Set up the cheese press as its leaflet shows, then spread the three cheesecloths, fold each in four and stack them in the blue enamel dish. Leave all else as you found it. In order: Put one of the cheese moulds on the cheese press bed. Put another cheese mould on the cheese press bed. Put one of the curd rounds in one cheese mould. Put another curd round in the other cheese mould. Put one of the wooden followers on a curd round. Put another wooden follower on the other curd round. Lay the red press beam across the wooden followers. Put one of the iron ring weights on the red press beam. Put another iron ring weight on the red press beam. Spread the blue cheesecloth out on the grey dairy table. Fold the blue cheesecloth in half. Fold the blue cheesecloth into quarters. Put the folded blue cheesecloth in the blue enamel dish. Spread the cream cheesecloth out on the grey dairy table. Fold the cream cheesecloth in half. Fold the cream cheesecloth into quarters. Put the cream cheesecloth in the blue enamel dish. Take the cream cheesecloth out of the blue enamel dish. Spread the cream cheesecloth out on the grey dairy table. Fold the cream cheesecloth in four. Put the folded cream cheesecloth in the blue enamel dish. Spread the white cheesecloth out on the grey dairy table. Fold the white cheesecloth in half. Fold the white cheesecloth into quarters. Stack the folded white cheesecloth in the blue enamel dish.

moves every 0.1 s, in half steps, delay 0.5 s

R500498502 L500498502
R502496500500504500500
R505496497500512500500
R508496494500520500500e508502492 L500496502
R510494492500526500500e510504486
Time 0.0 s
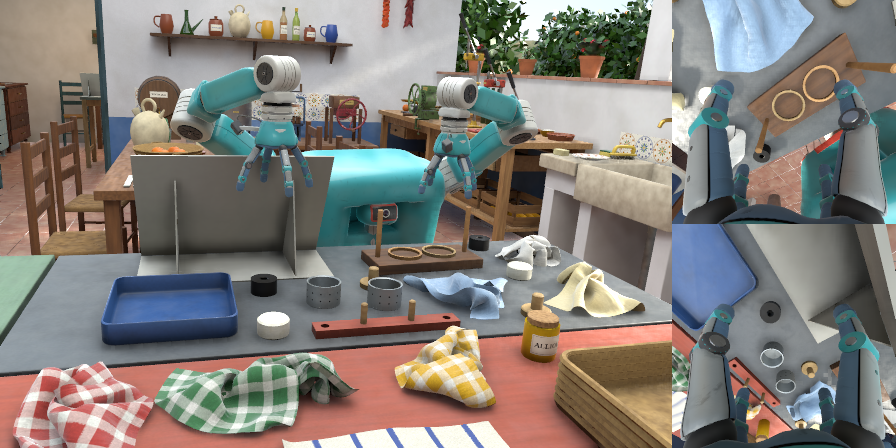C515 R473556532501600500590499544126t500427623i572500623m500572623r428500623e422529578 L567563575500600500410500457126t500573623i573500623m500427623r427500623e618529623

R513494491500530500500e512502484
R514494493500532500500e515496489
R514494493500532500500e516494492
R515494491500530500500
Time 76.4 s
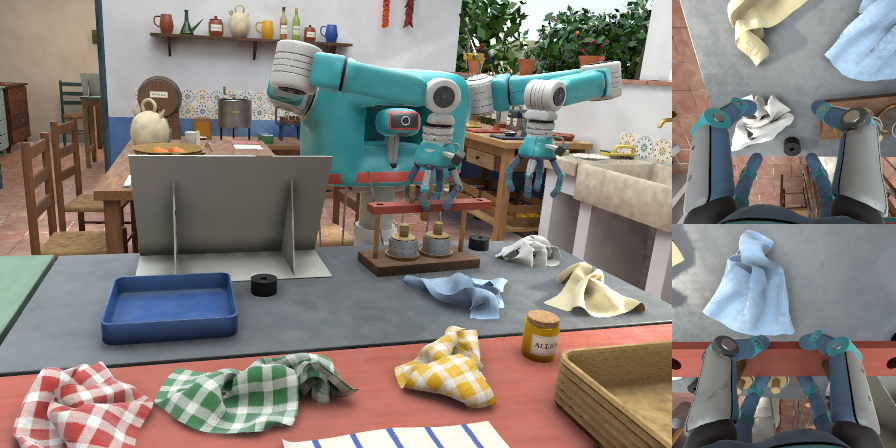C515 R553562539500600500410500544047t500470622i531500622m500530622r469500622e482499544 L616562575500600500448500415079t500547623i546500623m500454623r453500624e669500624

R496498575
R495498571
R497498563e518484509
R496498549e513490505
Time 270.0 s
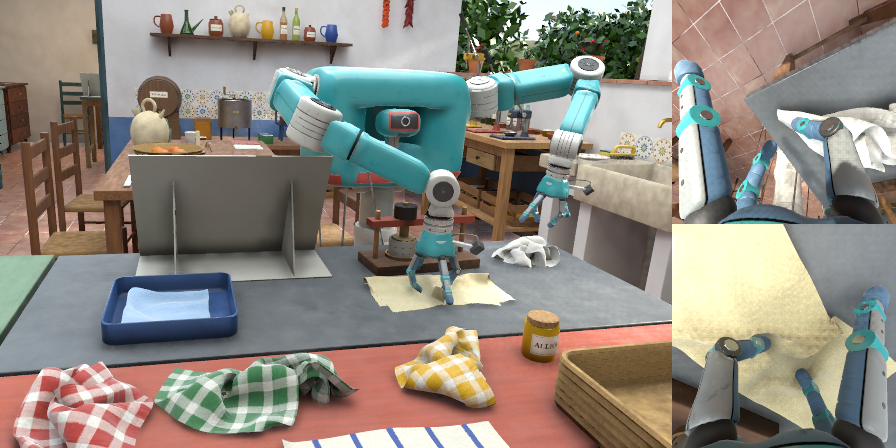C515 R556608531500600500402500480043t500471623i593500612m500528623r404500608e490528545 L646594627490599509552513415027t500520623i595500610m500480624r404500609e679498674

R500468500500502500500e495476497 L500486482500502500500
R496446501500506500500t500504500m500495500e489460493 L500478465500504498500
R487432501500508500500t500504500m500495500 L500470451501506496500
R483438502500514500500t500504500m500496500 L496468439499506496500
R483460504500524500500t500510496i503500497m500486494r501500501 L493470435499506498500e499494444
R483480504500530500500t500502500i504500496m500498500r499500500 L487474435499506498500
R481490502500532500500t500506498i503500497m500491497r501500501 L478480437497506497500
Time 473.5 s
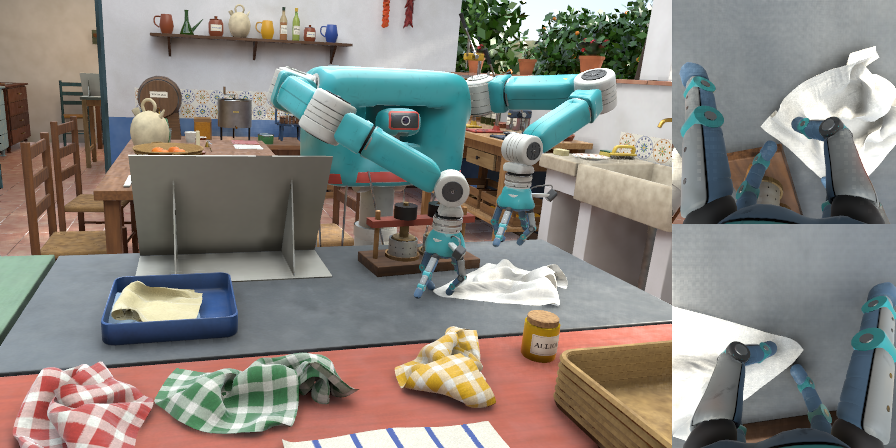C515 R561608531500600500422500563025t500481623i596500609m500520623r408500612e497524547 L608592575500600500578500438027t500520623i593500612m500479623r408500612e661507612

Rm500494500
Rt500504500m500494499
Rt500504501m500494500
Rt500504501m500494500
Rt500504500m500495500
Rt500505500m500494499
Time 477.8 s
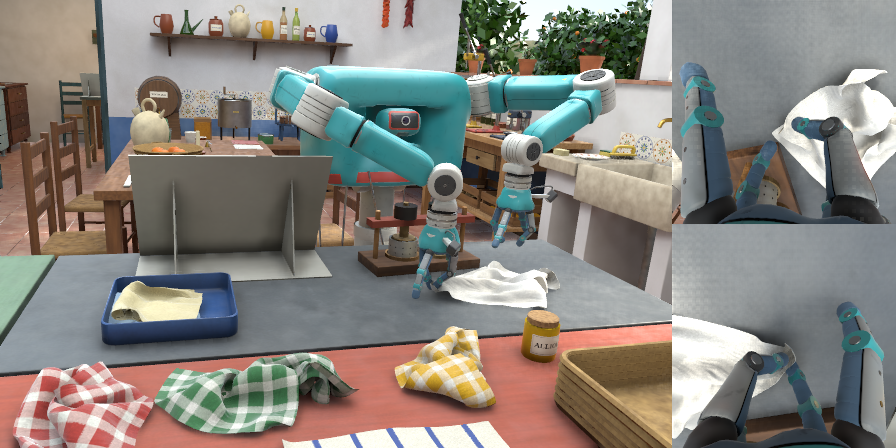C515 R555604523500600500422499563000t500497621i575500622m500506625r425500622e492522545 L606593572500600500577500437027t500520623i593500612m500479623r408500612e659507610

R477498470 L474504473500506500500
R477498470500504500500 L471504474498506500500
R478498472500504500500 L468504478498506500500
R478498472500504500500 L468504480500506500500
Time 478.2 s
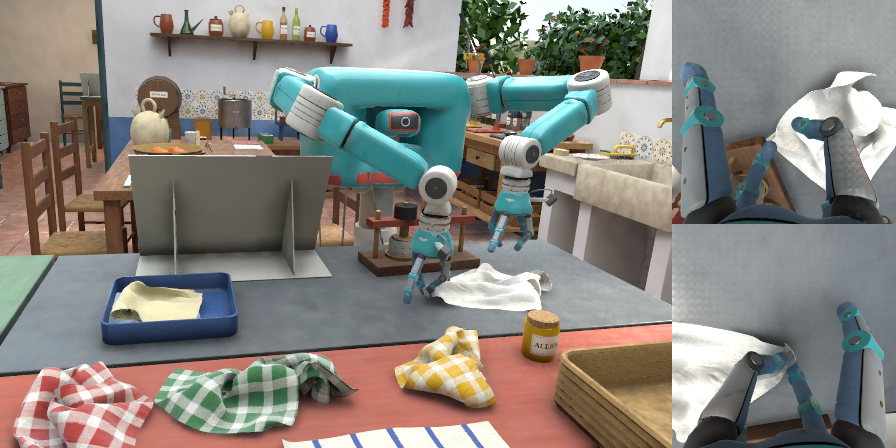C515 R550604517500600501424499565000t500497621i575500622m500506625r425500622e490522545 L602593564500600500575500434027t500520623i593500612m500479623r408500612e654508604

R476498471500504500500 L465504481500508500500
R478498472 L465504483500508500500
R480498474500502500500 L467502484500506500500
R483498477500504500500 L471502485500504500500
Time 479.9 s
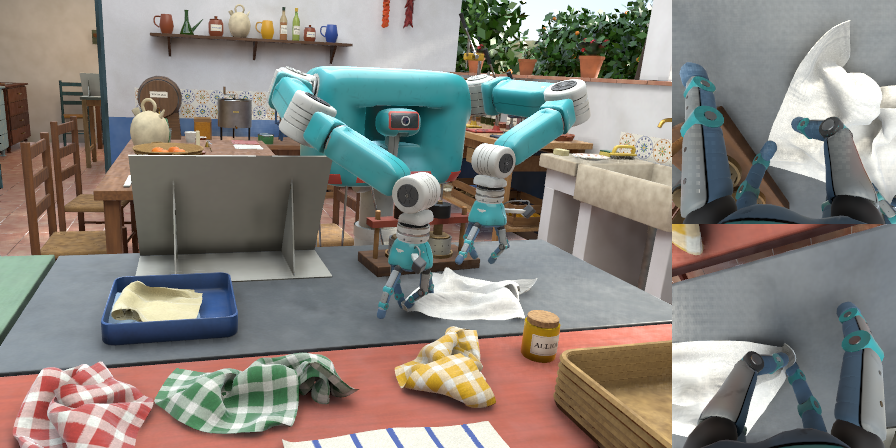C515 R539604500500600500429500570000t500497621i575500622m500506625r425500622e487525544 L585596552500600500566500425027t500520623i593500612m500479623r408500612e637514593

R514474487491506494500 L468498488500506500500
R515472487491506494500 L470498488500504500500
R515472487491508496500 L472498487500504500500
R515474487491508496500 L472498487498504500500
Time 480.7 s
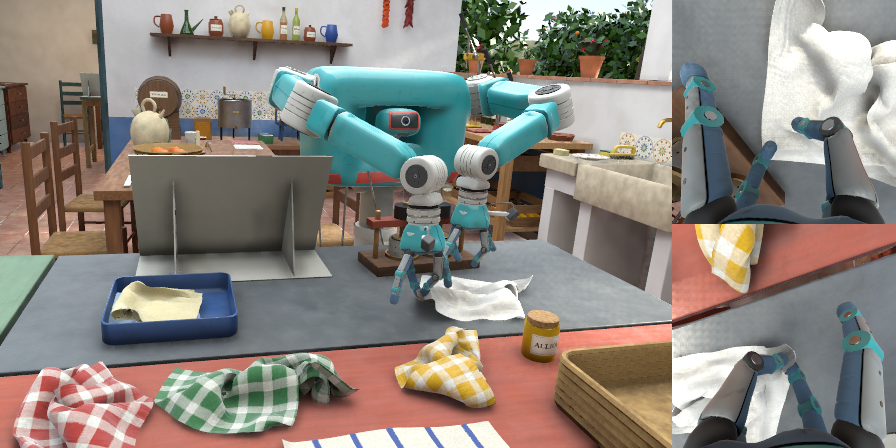C515 R545594494506599488436514576000t500497621i575500622m500506625r425500622e488519544 L574597546500600501561501421027t500520623i593500612m500479623r408500612e625517589

R504492499 L492496498
hold
hold
hold
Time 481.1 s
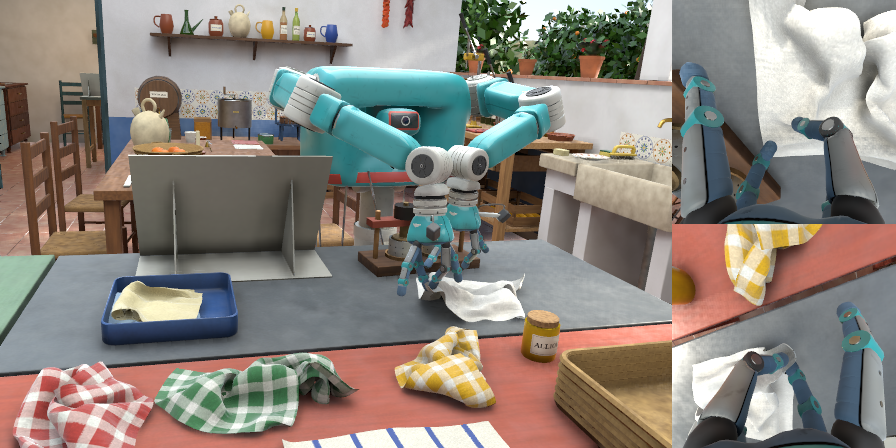C515 R548590491508598483439519577000t500498621i575500622m500506625r425500622e489517544 L569597544500600500559500419027t500520623i593500612m500479623r408500612e620518588

hold
R498494501 L493500502500502500500
R498488501 L486502505
R498484500500502498500 L480504505500504500500
R498482500500504498500 L476504506
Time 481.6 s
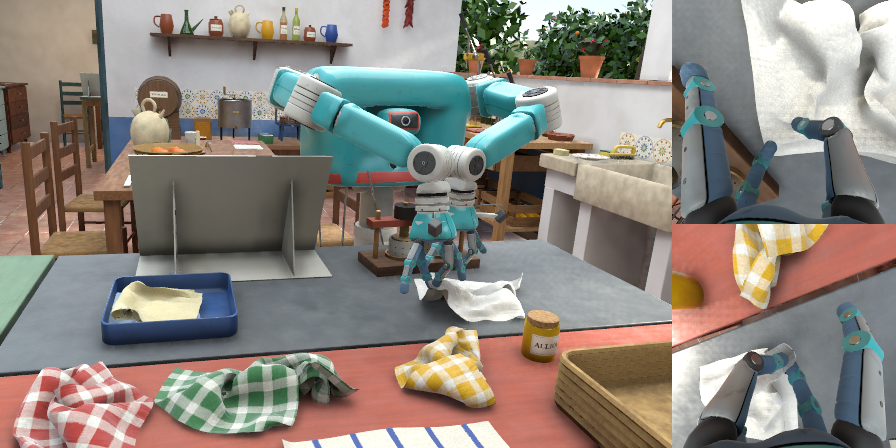C515 R549590491509598481440520578000t500498621i575500622m500506625r425500622e489517544 L568597543500600500559500419027t500520623i593500612m500479623r408500612e619518587

R496480499498506500500 L474504506500504500500
R498480501498504500500 L474504504500504500500
R498480501500504498500 L474504506500504500500
R498480500500504498500 L476506506500504500500
R498482500498504500500 L476504506
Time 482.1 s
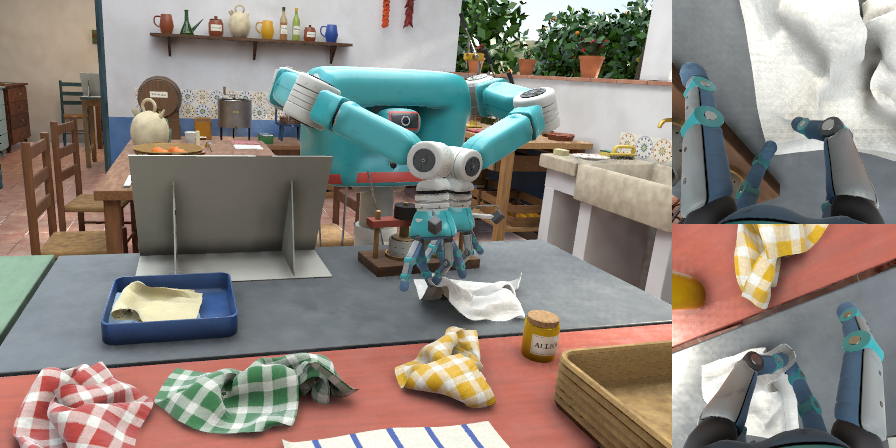C515 R549588491509598482441520578000t500498621i575500622m500506625r425500622e488516544 L565598544500600500557500418027t500520623i593500612m500479623r408500612e616519587

R498484501 L480504505498504500500
R498486501500502500500 L483502504
R498490501500502498500 L489500503
R500494500 L493498502
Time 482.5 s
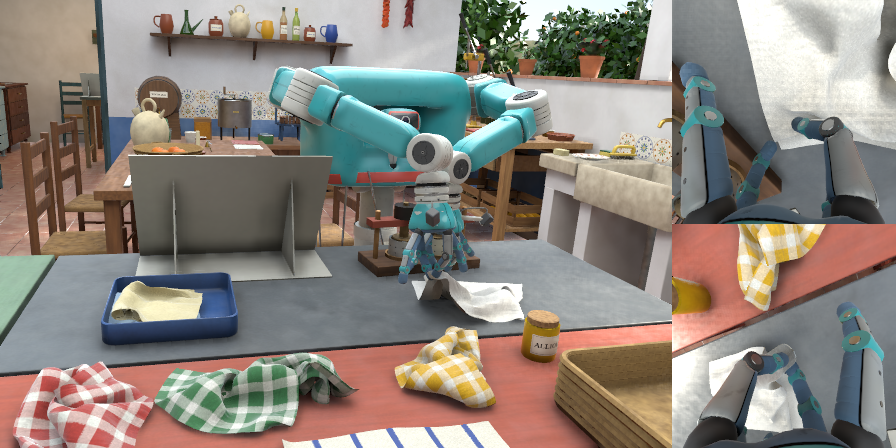C515 R548584491510598481444521580000t500498621i575500622m500506625r425500622e487513544 L559599545500600501554500416027t500520623i593500612m500479623r408500612e612521586

hold
hold
hold
hold
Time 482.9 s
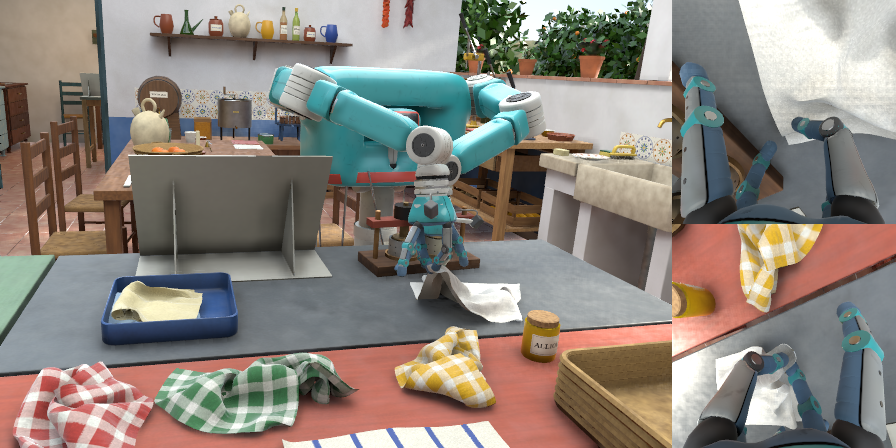C515 R548582490509598480446522581000t500498621i575500622m500506625r425500622e486512544 L555601545500600500553500415027t500520623i593500612m500479623r408500612e609522586

L496500499500508500500t500499500i502500498m500501500r496500496
L490502498500516500500
R500496502 L482504498502526500500i502500498
L481506495500532500500i502500498
L479506493500534500500i502500498
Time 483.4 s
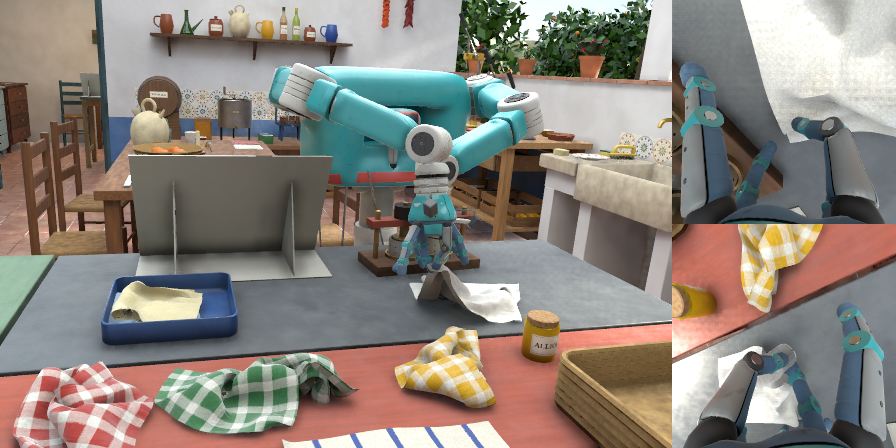C515 R548581490510598480446522581000t500498621i575500622m500506625r425500622e486512544 L555601545500600500553500415027t500520623i593500612m500479623r408500612e609522586

L479506493500532500500
L481508495500530500500
L486510497500526500500i504500497
L492514498500514500500
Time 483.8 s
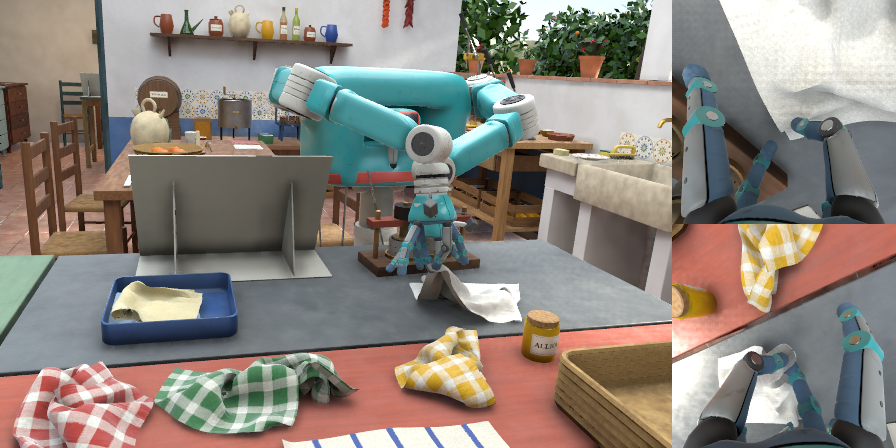C515 R548581490510598480446522581000t500498621i575500622m500506625r425500622e486512544 L552602544500600500537500407026t500519623i591500613m500480623r408500612e605524586

L496518501
L498516501i503500497
L498510501i503500497
Li503500497
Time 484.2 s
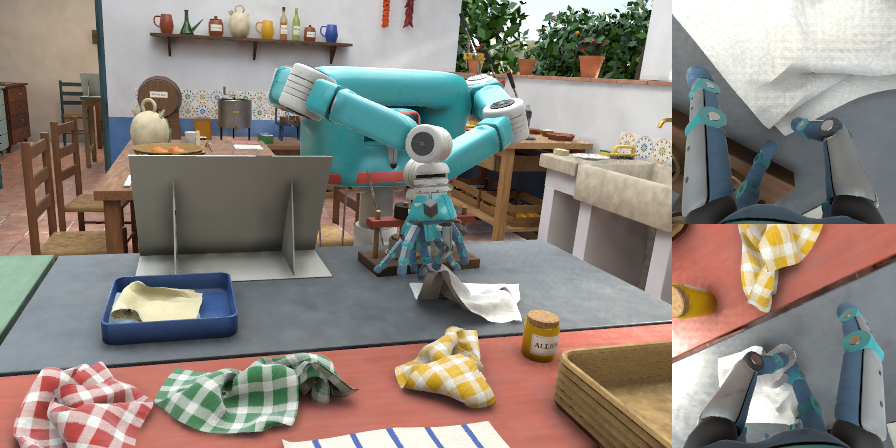C515 R548581490510598480446522581000t500498621i575500622m500506625r425500622e486512544 L548605543500600500515500401026t500519623i590500614m500480623r408500612e600526587

Li502500498
hold
hold
Lt500496500i504500496m500505500
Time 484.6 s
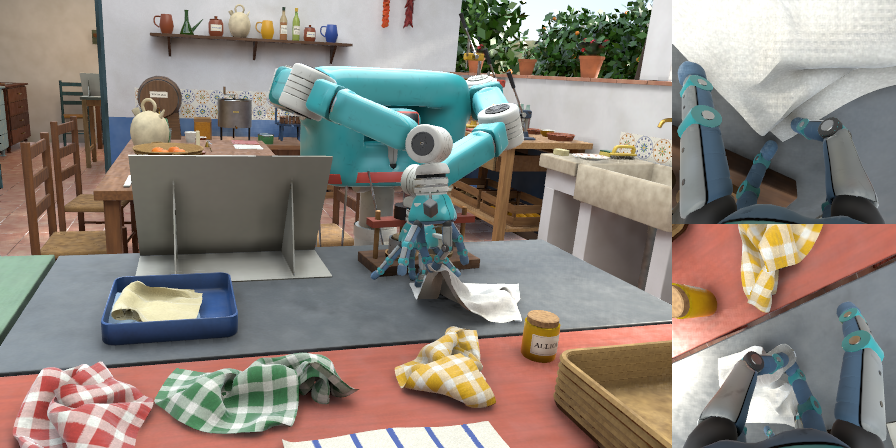C515 R548581490510598480446522581000t500498621i575500622m500506625r425500622e486512544 L547608543500600500514500401026t500519623i593500611m500480623r408500612e598529587

hold
Lt500496500m500505500
Lt500496500m500506500
Lt500496500m500505500
Lt500496500m500506500
Lt500496500m500506499
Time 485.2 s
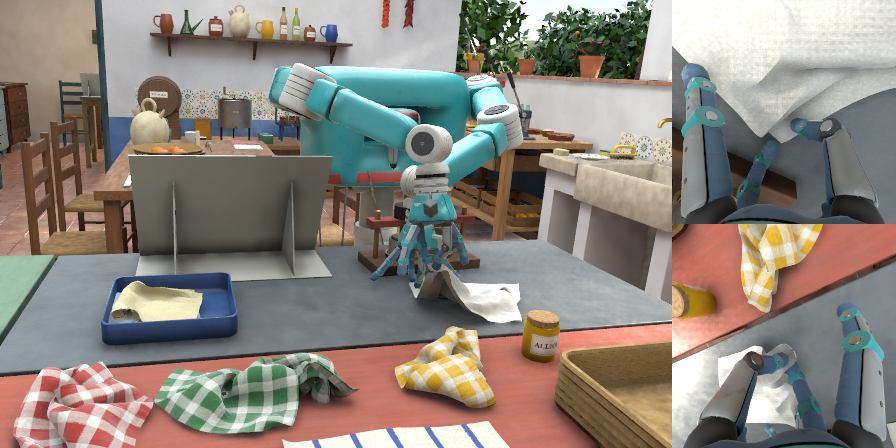C515 R548581490510598480446522581000t500498621i575500622m500506625r425500622e486512544 L547608543500600500514500401020t500517623i592500612m500483623r408500612e598529587

Lt500496500m500506499
Lt500496500m500506500
Lt500496500m500505500
Lt500495500m500506501
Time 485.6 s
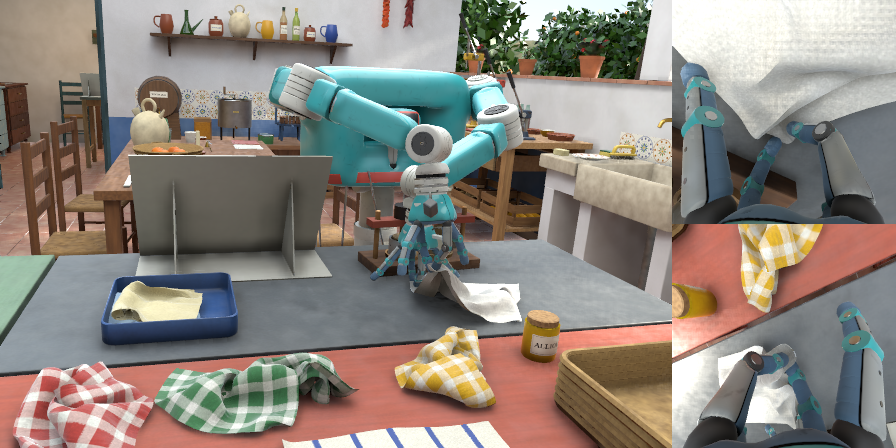C515 R548581490510598480446522581000t500498621i575500622m500506625r425500622e486512544 L547608543500600500514500401010t500512623i592500612m500488624r408500612e598529587

Lt500495500m500507501
L500500500500502500500m500508500
Lt500486492i503500498m500522488r497500498
Lt500474481i501500500m500539471r499500500
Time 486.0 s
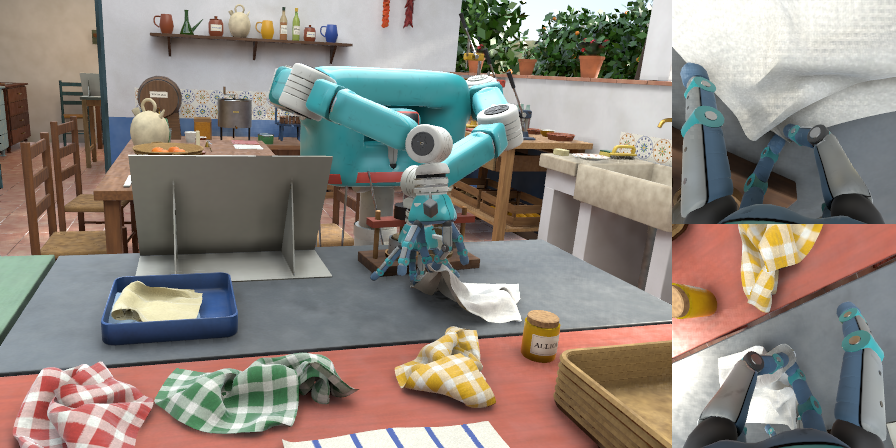C515 R548581490510598480446522581000t500498621i575500622m500506625r425500622e486512544 L547608543500600500514500401001t500508623i592500612m500493624r408500612e598529587

Lt500467472i497500502m500548453r503500502
Li494500505r506500504
Lt500470474i494500504r506500504
Li497500502r503500502
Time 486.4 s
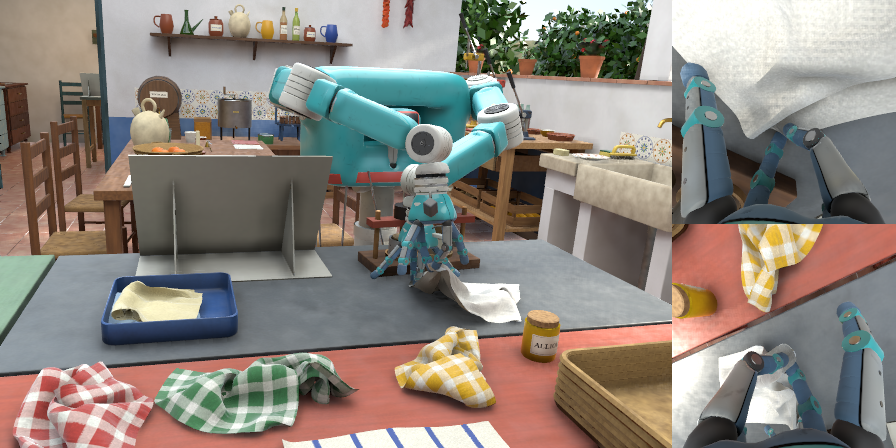C515 R548581490510597480446522581000t500498621i575500622m500506625r425500622e486512544 L547608543500600500513500401000t500508625i593500612m500496627r407500612e598529587

L501504504i498500501
Li495500503r499500499
hold
Li495500503
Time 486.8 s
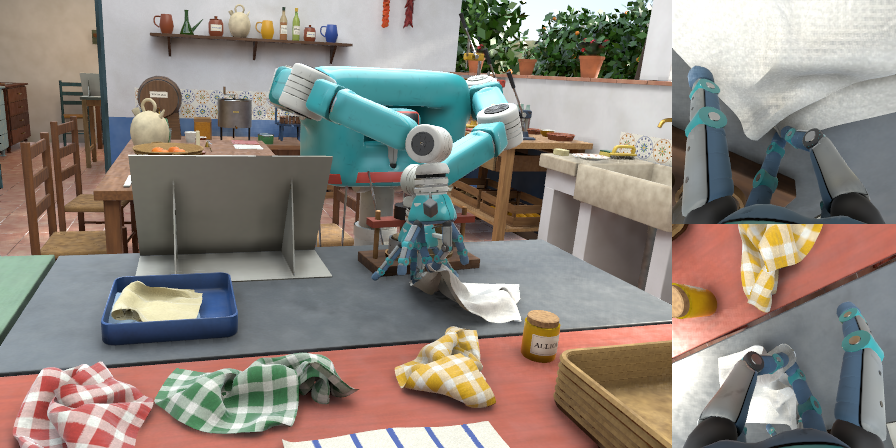C515 R548581490510598480446522581000t500498621i575500622m500506625r425500622e486512544 L547608542500600500513500401000t500504623i588500616m500496627r414500617e598529587

R500496502 L501502502500500500500i496500502
R497494503500502500500 L503496503
R497490503500504500500 L504488501i497500501
R495484505500504500500 L507478498i497500501
R492482506500504500500 L509470496i497500501
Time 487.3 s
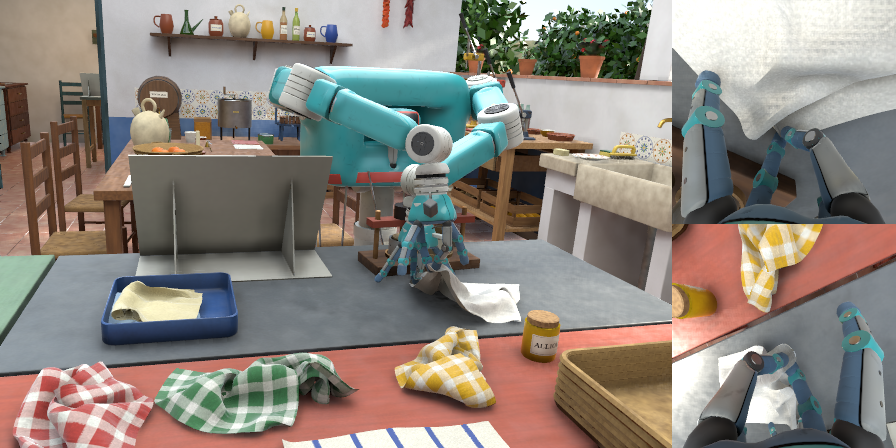C515 R548581490510598480446522581000t500498621i575500622m500506625r425500622e486512544 L547608542500600500513500401000t500504623i582500619m500496627r419500620e598529587

R492482506500504500500 L512470495
R494484507500506498500 L514472495i498500501
R494484507500506498500 L518474494
R494482507500504500500 L516474494
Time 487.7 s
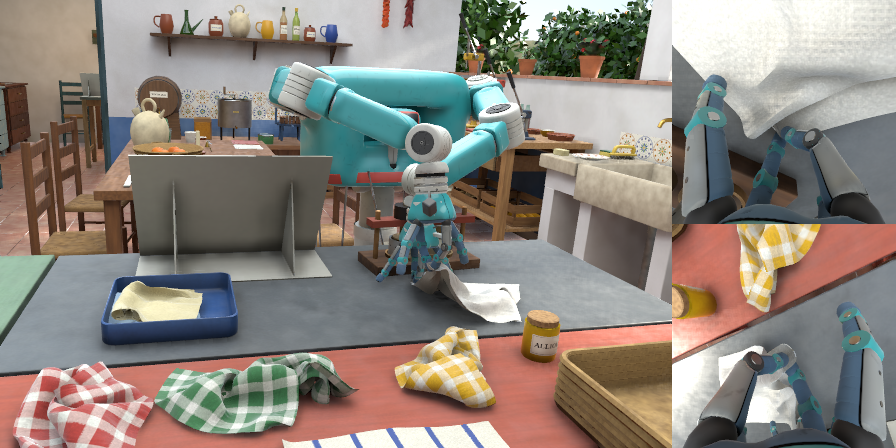C515 R547580491510598480447522582000t500498621i575500622m500506625r425500622e486510543 L548606542500600500513500401000t500504623i578500621m500496627r419500620e599527587

R493484504500504500500 L514474495
R495486505500504500500 L513478497
R495488505 L509484498
R497490503500502500500 L506488499
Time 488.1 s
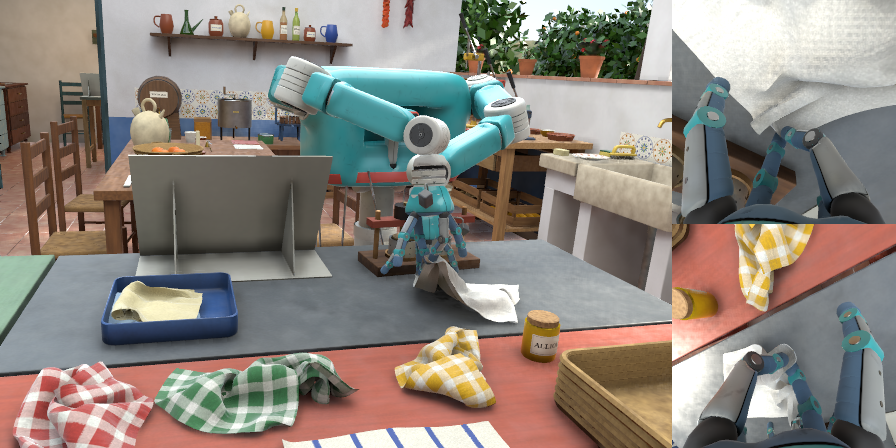C515 R546577492510598480450522584000t500498621i575500622m500506625r425500622e483508543 L551601541500600500513500401000t500504623i576500622m500496627r419500620e602524586

hold
hold
L500496502
hold
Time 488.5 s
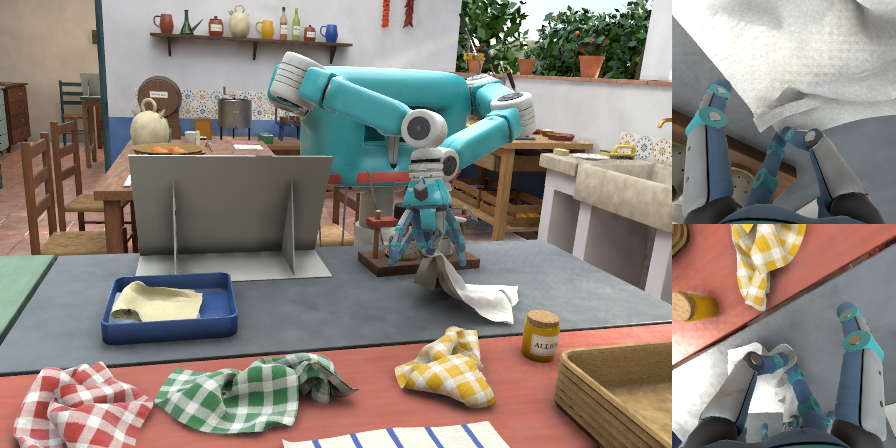C515 R545575492509598480453522585000t500498621i575500622m500506625r425500622e482506543 L554596540500600500513500401000t500504623i575500622m500496627r419500620e605521586

hold
R497490503500502500500 L504486499498500500500
R495484505499504498500 L509474496496498499500
R492476506499504498500 L516460494494498499500
R492470506498504500500 L520452493492498498500
R492466506498506500500 L521446491492498500500
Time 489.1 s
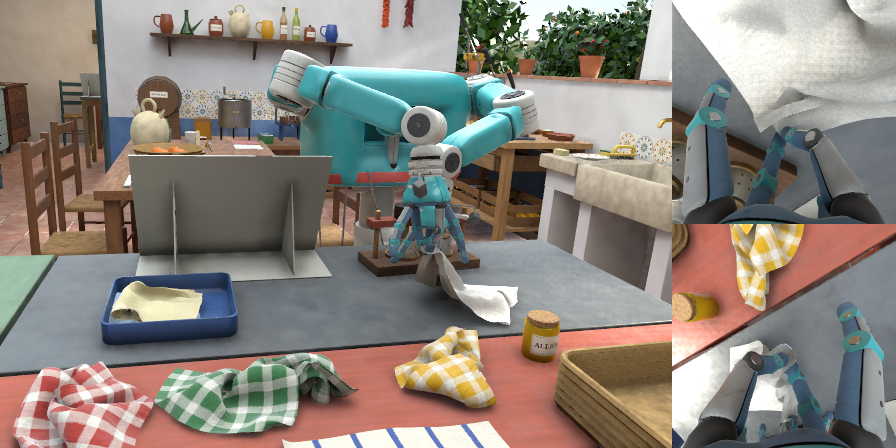C515 R545574492509598480453522586000t500498621i575500622m500506625r425500622e482506543 L554595539500600500513500401000t500504623i575500622m500496627r419500620e605521586

R492468508 L521446491492500500500
R490470508500504500500 L521446491492498498500
R490468506500506498500 L521448491492498498500
R492468506499506498500 L521448491492498500500
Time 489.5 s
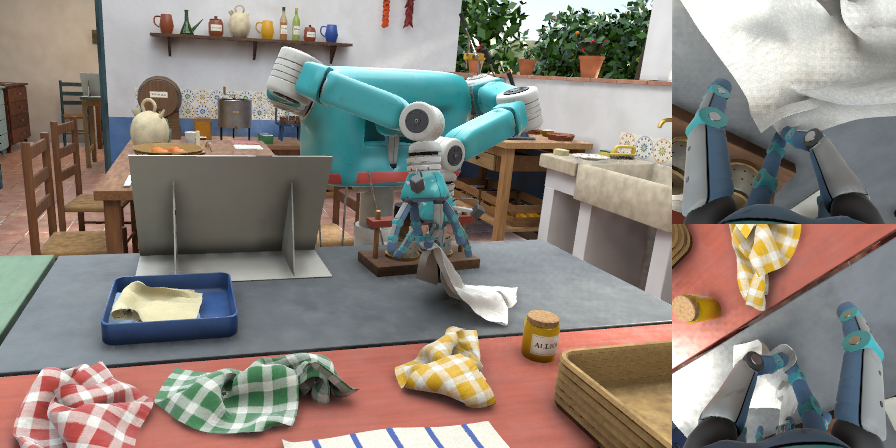C515 R544571493509597479455523587000t500498621i575500622m500506625r425500622e479503543 L557589538501600497514497401000t500504623i575500622m500496627r419500620e609515586

R492470508498506500500 L521448489492498498500
R492470508498506500500 L523448489492498498500
R492468508498506500500 L523450489494500499500
R490468508500506500500 L526452486492500500500t500472476
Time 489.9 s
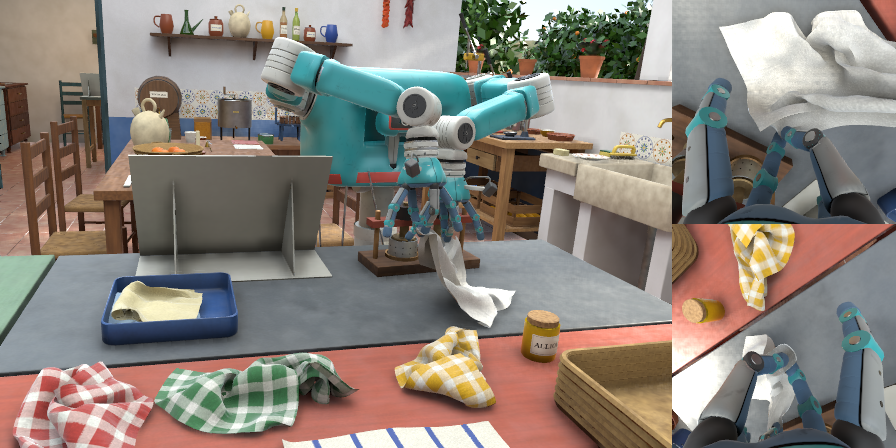C515 R542564494509597478459523588000t500498621i575500622m500506625r425500622e476499544 L561578536502600491515490402000t500504623i575500622m500496627r419500620e615508587

R492468508500506498500 L529454484490498500500
R492470508499506498500 L531456483488498499500
R490468508 L531456481488498497500
R492468508498504500500e490478508 L531458481488498497500
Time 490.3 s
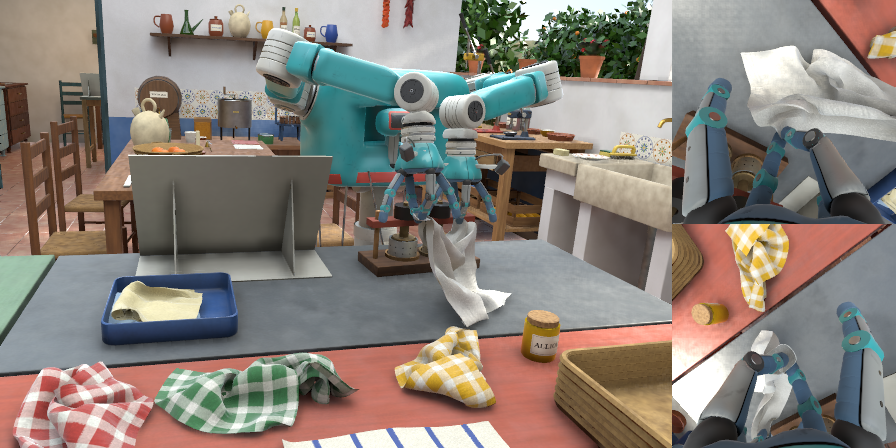C515 R540559496508597476463525589000t500498621i575500622m500506625r425500622e473495545 L566568533502599485516485403000t500504623i575500622m500496627r419500620e619501588

R492468508499504498500e490476508 L531458481490500500500
R490470508499506498500 L533458481490500500500
R490470508498506500500 L533458481490498498500
R490470508498504500500 L531460481490498498500
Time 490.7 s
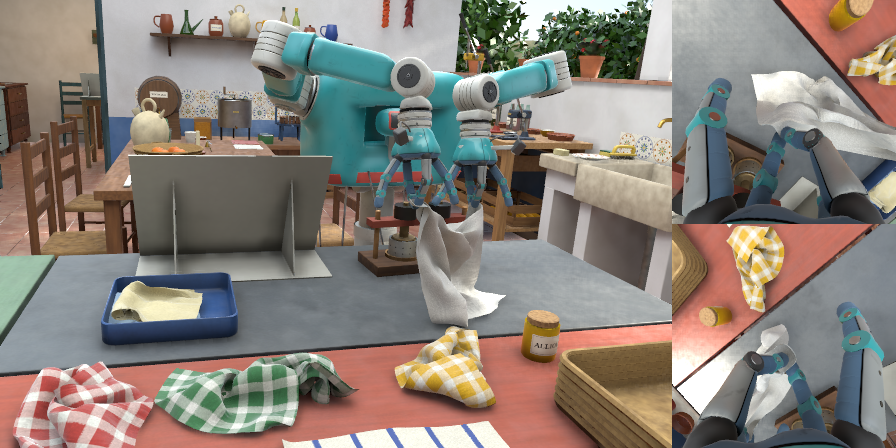C515 R538552497508597475467526591000t500498621i575500622m500506625r425500622e471491546 L573559529503597477517477404000t500504623i575500622m500496627r419500620e623496590

R492468508499504498500 L533458481488498499500
R491468510499504498500 L533458481488498499500
R491470510496504499500 L531458481490500500500
R492472508496504499500 L529462482492500498500
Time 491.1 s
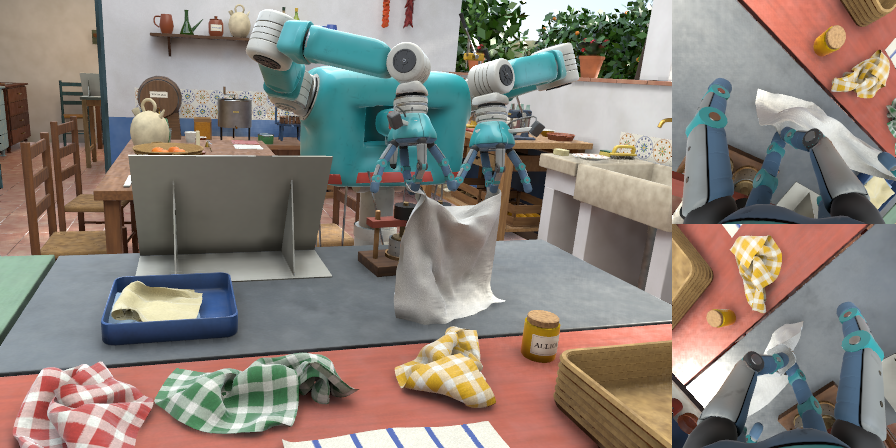C515 R536546498509596474470527592000t500498621i575500622m500506625r425500622e468486547 L580550524504595470518470406000t500503622i575500622m500496627r419500620e627492593

R492474506498504500500 L526466486492500498500
R494480507500504498500 L521474489492498498500
R495484505 L515480491494498499500
R495490503 L509488496
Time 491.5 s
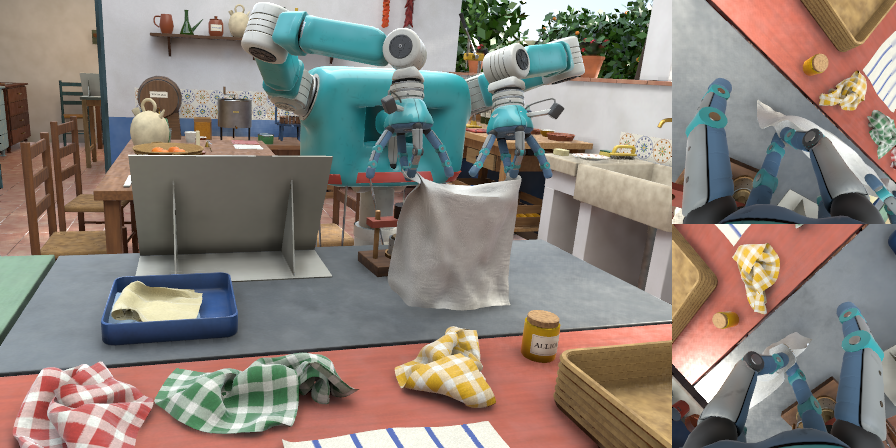C515 R535540500509596472473529592000t500498621i575500622m500506625r425500622e466483549 L587542519505592462519462409000t500503622i575500622m500495627r419500620e631489595

hold
hold
hold
hold
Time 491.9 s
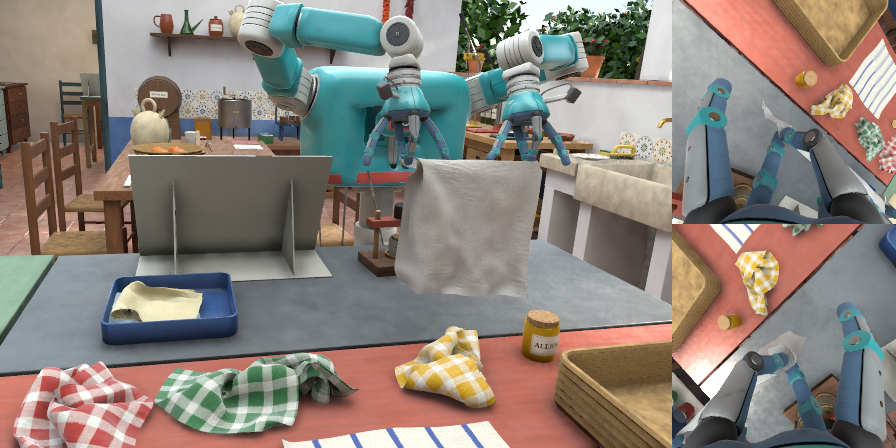C515 R534536501509595471476530592000t500498621i575500622m500506625r425500622e464481550 L592536516506590457519457412000t500503622i575500622m500495627r419500620e632487596

hold
hold
Lm500549452
hold
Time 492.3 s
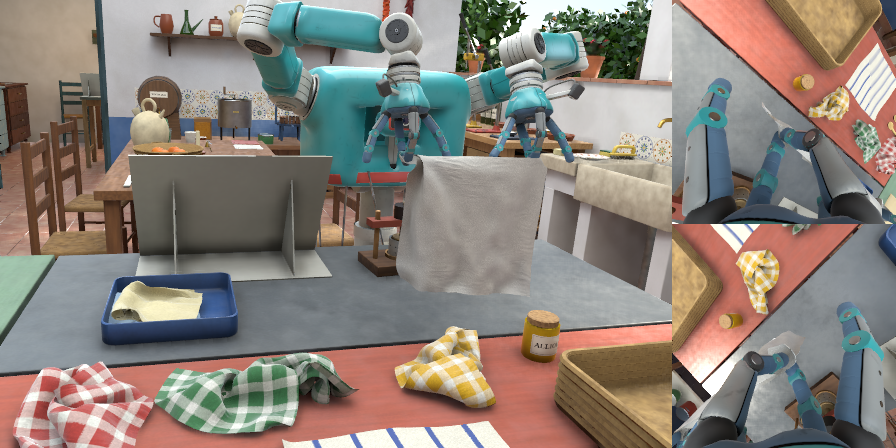C515 R534535501509595471476530592000t500498621i575500622m500506625r425500622e464481550 L592535515506590457519456412000t500503622i575500622m500495627r419500620e632487596

hold
hold
hold
hold
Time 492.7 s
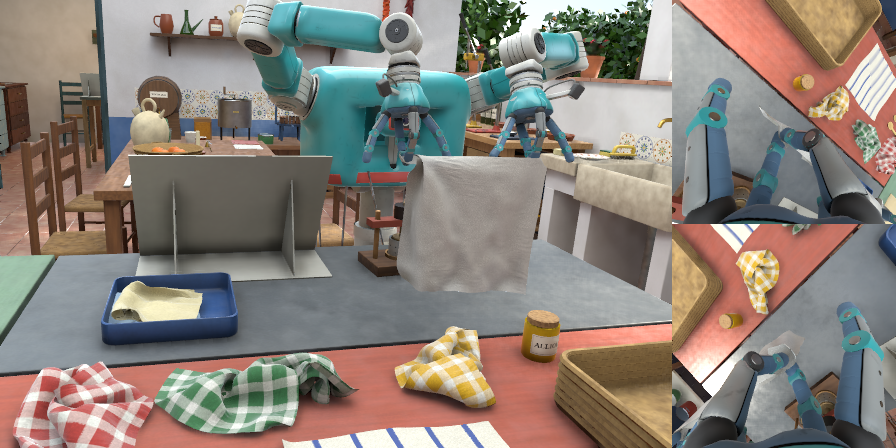C515 R534535501509595471476530592000t500498621i575500622m500506625r425500622e464481550 L592535515506590457519456412000t500503622i575500622m500495627r419500620e632487596

hold
hold
hold
hold
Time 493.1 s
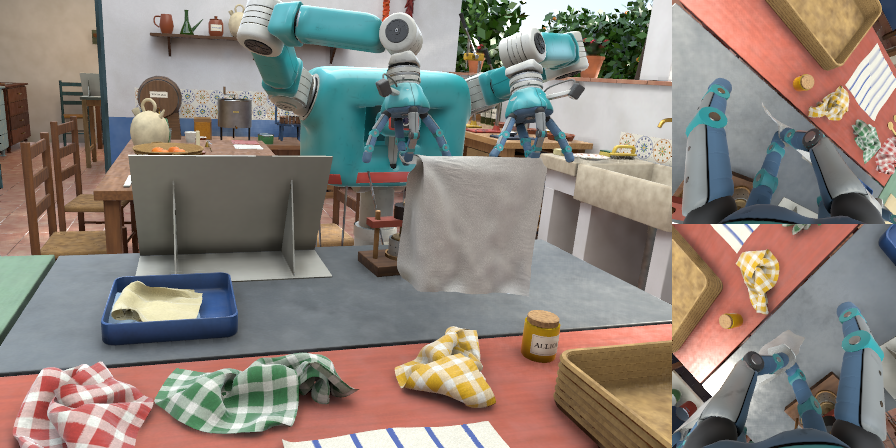C515 R534535501509595471476530592000t500498621i575500622m500506625r425500622e464481550 L592535515506590457519456412000t500503622i575500622m500495627r419500620e632487596

hold
hold
hold
hold
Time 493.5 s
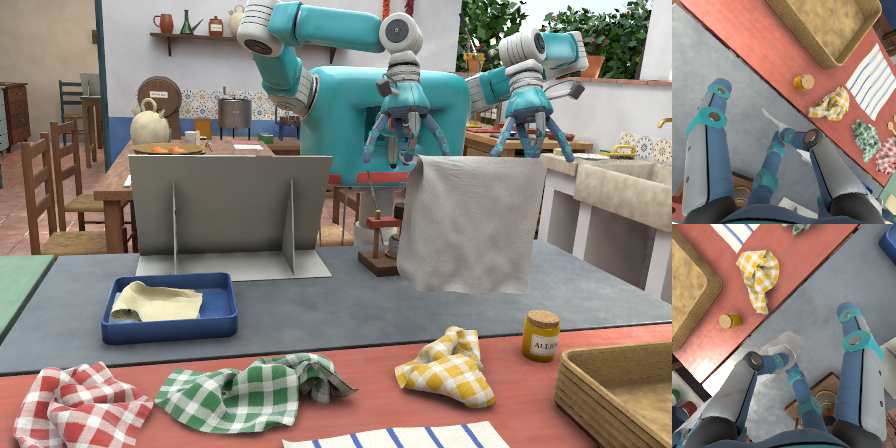C515 R534535501509595471476530592000t500498621i575500622m500506625r425500622e464481550 L592535515506590457519456412000t500503622i575500622m500495627r419500620e632487596

hold
R496498499498500501500
R498500491495498503500 L505498495498500500500
R500504484493494502500 L508500485494500499500
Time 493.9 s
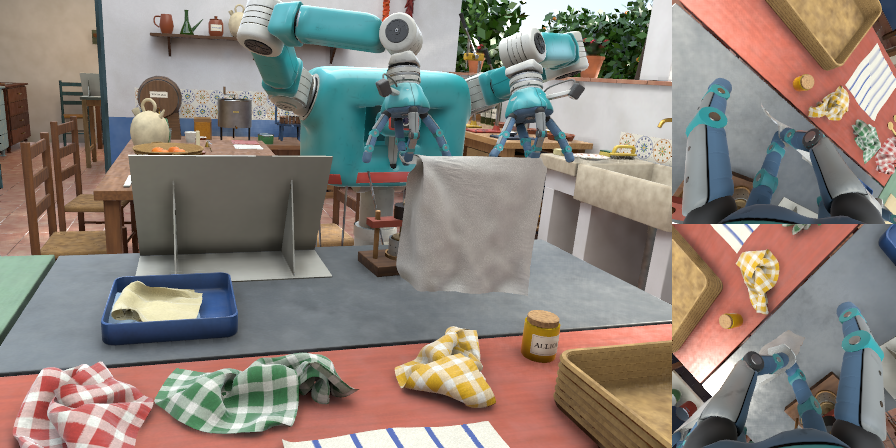C515 R534535501509595471476530592000t500498621i575500622m500506625r425500622e464481550 L592535515506590457519456412000t500503622i575500622m500495627r419500620e632487596

R503508472493490502500 L508502475492500498500
R505510464491486504500 L510502467490498498500
R505510462488484505500 L513502464488498497500
R507512465486484505500 L513504464488500497500
R507510463486484505500t500524480 L512504466488500497500
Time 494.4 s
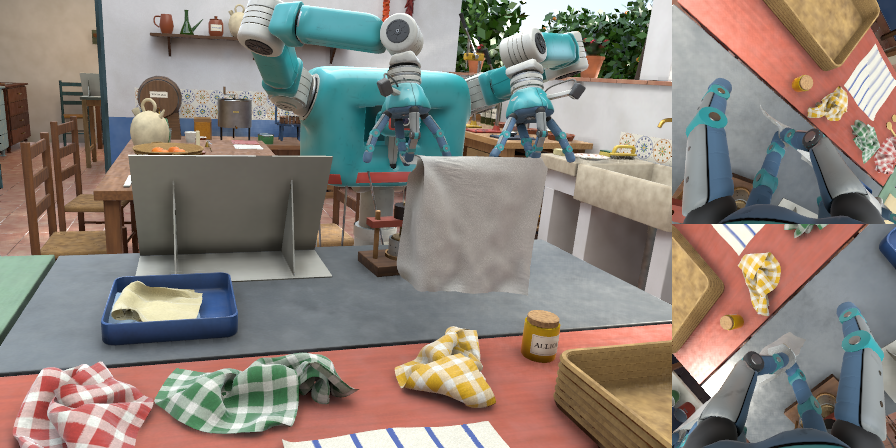C515 R534535499509595469474532591000t500498620i575500622m500506625r425500622e465481549 L593535513506589455518454413000t500503622i575500622m500495627r419500620e632488596

R505510462488484505500 L511502466488498497500
R505510462489484503500 L511502464488498497500
R505512462489484503500 L511502466488500497500
R507510465488486505500 L510502467488500497500
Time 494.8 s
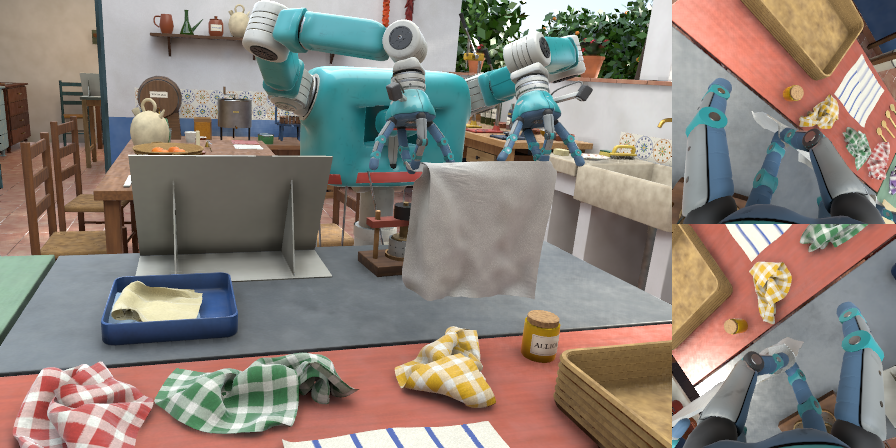C515 R536538492511592463463538585000t500498620i575500622m500506625r425500622e468484548 L595536505507585448518448417000t500503622i575500622m500495627r419500620e630490594

R506508468488488505500 L509502471490500498500
R504506476491490502500 L510502478492500498500
R500504484494492501500 L506500485
R498500491
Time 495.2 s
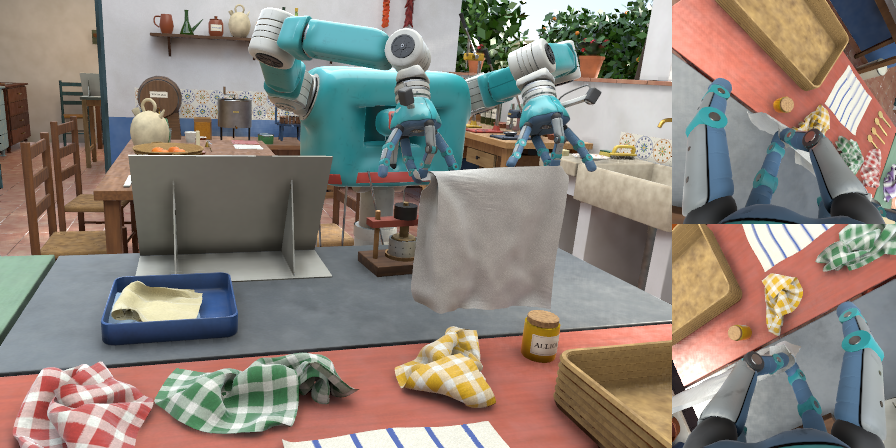C515 R538540483513589457453543577000t500498620i575500622m500506625r425500622e471488547 L596536497508580441517441421000t500503622i575500622m500495627r419500620e627493592

L502496500498498500500
R496500499500500502500
hold
hold
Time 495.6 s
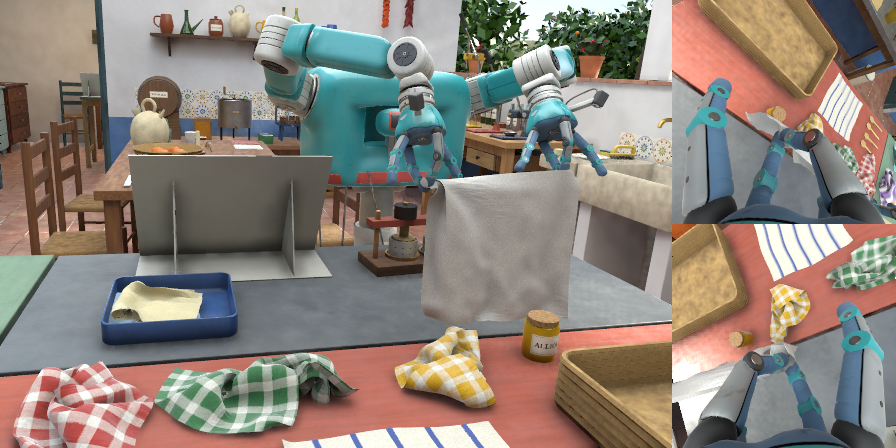C515 R540542478515587453446547570000t500498620i575500622m500506625r425500622e473490546 L598537491509577437516436425000t500503622i575500622m500495627r419500620e624495591

R496498501
hold
hold
hold
